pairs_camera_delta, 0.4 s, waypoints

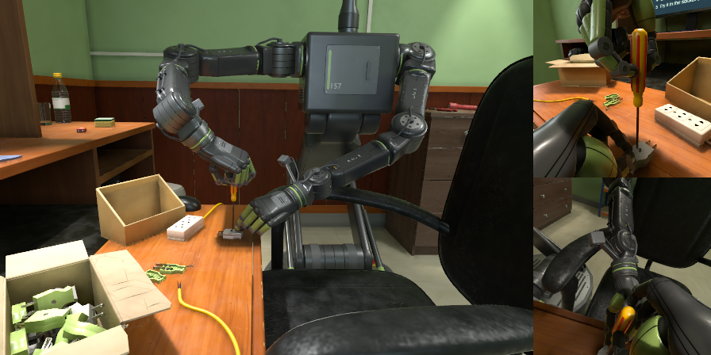R -74 22 788, 3 82 57, 100 1 -8, 5, tips 18 31 108, 20 57 109, 7 45 63, -10 43 56, -22 42 51. L -63 123 802, -68 67 29, 47 11 87, 0, tips 18 -37 120, 19 -49 124, 6 -45 63, -10 -43 56, -22 -42 51. Camera 342, 1 -97 -24

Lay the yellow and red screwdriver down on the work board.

R: position x=+0 y=-9 z=-2 rotation rx=+0.0 ry=+0.1 rz=-0.1 grip=-5 thumb thumb_x=-2 thumb_y=-1 thumb_z=-2 index index_x=-1 index_y=-7 index_z=-4 middle middle_x=+0 middle_y=+0 middle_z=+1 ring ring_x=+0 ring_y=+0 ring_z=+0 little little_x=+1 little_y=+0 little_z=+1 | L: position x=+1 y=+2 z=+0 rotation rx=-0.1 ry=-0.1 rz=-0.2 thumb thumb_x=-2 thumb_y=+1 thumb_z=+0 index index_x=+0 index_y=+3 index_z=-1 middle middle_x=+0 middle_y=+1 middle_z=+1 ring ring_x=+0 ring_y=+0 ring_z=+0 little little_x=+0 little_y=+0 little_z=+0
